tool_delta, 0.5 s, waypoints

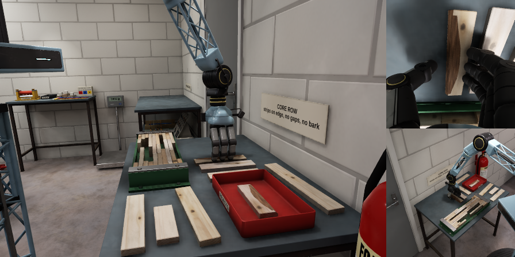R 89 302 905, 1 100 -7, 19 -7 -98, 52, tips 0 -38 176, 30 38 178, 0 37 178, -30 37 178. Camera 336, -1 22 97, 100 3 0

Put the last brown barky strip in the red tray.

R500503512507500500499t500500500i500497500m500499500r500499500
